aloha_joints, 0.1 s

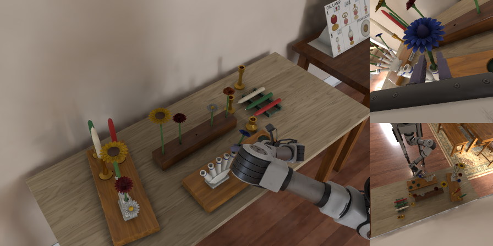R joints -40 109 121 132 155 100 -104, 752 12 164, 83 46 -32, 29 -84 -45, 22. Torso joints 628. Base. Camera 166 688 1202, 56 -42 -72, -61 -80 -1
[-0.706, 1.898, 2.110, 2.306, 2.700, 1.738, -1.811, 0.20, 0.628, 0.000, 0.000, 0.000]

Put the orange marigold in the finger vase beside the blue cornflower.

[-0.706, 1.898, 2.110, 2.306, 2.700, 1.738, -1.811, 0.20, 0.628, 0.000, 0.000, 0.000]
